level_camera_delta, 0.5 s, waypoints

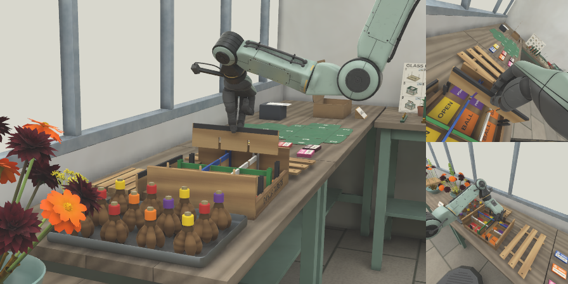R 68 288 1668, 1 100 3, 34 -3 94, 2, tips 20 45 148, 31 65 150, 9 65 150, -14 52 67. Base. Camera 467, 0 20 98, 100 -1 0

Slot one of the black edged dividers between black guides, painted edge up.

R497533499502498498499t501510497i499495498m499495497r500500500 B500500500
